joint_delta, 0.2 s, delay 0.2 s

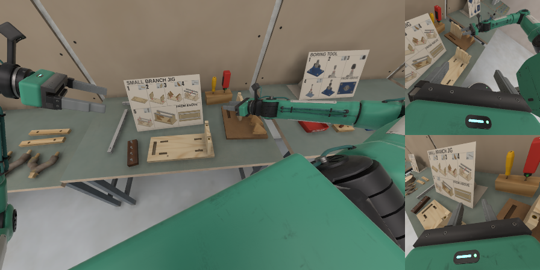R joints 22 87 -48 118 9 -7 -105, 574 -399 205, 83 40 -40, 39 -92 -11, 45. L joints 56 30 -24 112 -76 90 -10, 512 79 448, -8 -85 -52, -98 -4 21, 110. Torso joints 674. Base. Camera 122 -34 678, 55 -27 -79, -43 -90 0

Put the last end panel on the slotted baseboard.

R511489514505551207567500 B500500500
